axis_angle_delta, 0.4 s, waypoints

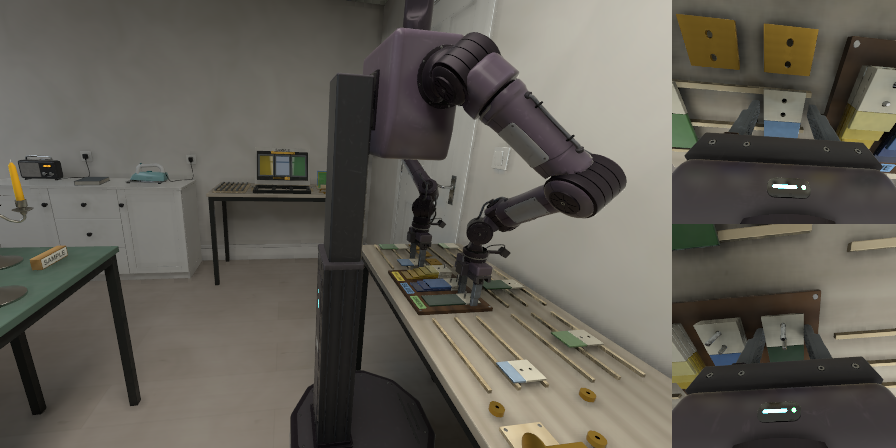R 274 -77 24, 0 0 -100, 1 -100 0, 55. L 232 207 21, 0 0 -100, 0 -100 0, 69. Base. Camera -266 -824 478, 16 95 -28, 99 -15 4

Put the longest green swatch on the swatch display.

right position: 0.0 0.0 0.0; rotation: -0.61 0.31 0.73 0.4; gripper: 6.9
left position: 0.0 0.0 0.0; rotation: 0.04 0.30 0.95 0.2; gripper: 4.4
base: 0.1 0.0 0.0
